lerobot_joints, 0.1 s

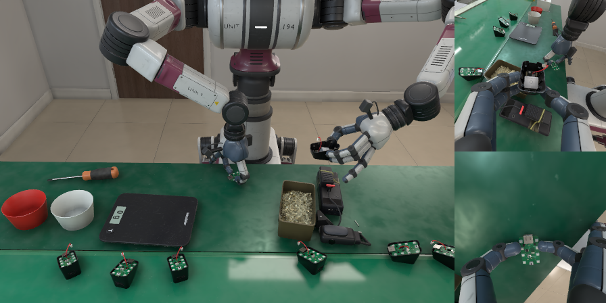R joints 102 22 56 111 -100 -59 -120, 442 -76 -1, 0 0 -100, -86 -52 0, 25, tips 0 -24 128, 23 98 134, 0 19 130, -23 93 137. L joints 124 54 37 104 -4 -36 -8, 537 168 161, 9 -82 -56, -99 -15 7, 29, tips 0 24 144, 23 -23 146, 0 -23 146, -23 -78 145. Torso joints 177. Camera 1249 -93 655, -82 0 -57, -1 100 1
{"right_j1.pos": 102.3, "right_j2.pos": 21.8, "right_j3.pos": 56.4, "right_j4.pos": 111.4, "right_j5.pos": -99.5, "right_j6.pos": -58.8, "right_j7.pos": -119.9, "right_grip.pos": 20, "right_thumb_x.pos": 0.0, "right_thumb_y.pos": -23.6, "right_thumb_z.pos": 128.4, "right_index_x.pos": 23.0, "right_index_y.pos": 97.5, "right_index_z.pos": 133.6, "right_middle_x.pos": 0.0, "right_middle_y.pos": 18.9, "right_middle_z.pos": 129.9, "right_ring_x.pos": -23.0, "right_ring_y.pos": 93.1, "right_ring_z.pos": 137.1, "left_j1.pos": 124.0, "left_j2.pos": 54.1, "left_j3.pos": 36.8, "left_j4.pos": 103.9, "left_j5.pos": -4.3, "left_j6.pos": -35.5, "left_j7.pos": -8.0, "left_grip.pos": 23, "left_thumb_x.pos": 0.0, "left_thumb_y.pos": 24.1, "left_thumb_z.pos": 144.3, "left_index_x.pos": 23.0, "left_index_y.pos": -23.2, "left_index_z.pos": 145.9, "left_middle_x.pos": 0.0, "left_middle_y.pos": -22.8, "left_middle_z.pos": 145.8, "left_ring_x.pos": -23.0, "left_ring_y.pos": -77.7, "left_ring_z.pos": 145.0, "t1.pos": 177.0}

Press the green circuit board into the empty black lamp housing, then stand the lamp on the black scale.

{"right_j1.pos": 102.1, "right_j2.pos": 21.8, "right_j3.pos": 56.3, "right_j4.pos": 111.2, "right_j5.pos": -99.7, "right_j6.pos": -58.7, "right_j7.pos": -119.9, "right_grip.pos": 8, "right_thumb_x.pos": 0.0, "right_thumb_y.pos": -21.2, "right_thumb_z.pos": 128.0, "right_index_x.pos": 23.0, "right_index_y.pos": 92.2, "right_index_z.pos": 137.7, "right_middle_x.pos": 0.0, "right_middle_y.pos": 14.3, "right_middle_z.pos": 128.5, "right_ring_x.pos": -23.0, "right_ring_y.pos": 91.3, "right_ring_z.pos": 138.5, "left_j1.pos": 124.0, "left_j2.pos": 54.0, "left_j3.pos": 36.8, "left_j4.pos": 103.9, "left_j5.pos": -4.2, "left_j6.pos": -35.6, "left_j7.pos": -8.0, "left_grip.pos": 11, "left_thumb_x.pos": 0.0, "left_thumb_y.pos": 5.5, "left_thumb_z.pos": 137.9, "left_index_x.pos": 23.0, "left_index_y.pos": -6.6, "left_index_z.pos": 141.0, "left_middle_x.pos": 0.0, "left_middle_y.pos": -5.9, "left_middle_z.pos": 140.8, "left_ring_x.pos": -23.0, "left_ring_y.pos": -77.8, "left_ring_z.pos": 144.9, "t1.pos": 176.8}
